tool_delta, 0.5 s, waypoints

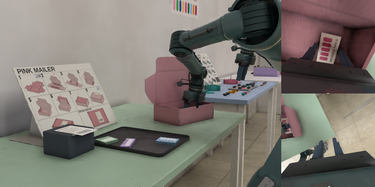R 495 144 1577, -15 98 15, 71 0 70, 30. L 235 309 1481, -14 98 15, 76 0 65, 67. Base. Camera 326, 0 14 99, 100 1 0

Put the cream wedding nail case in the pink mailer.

L505499470500500500505 B500500500
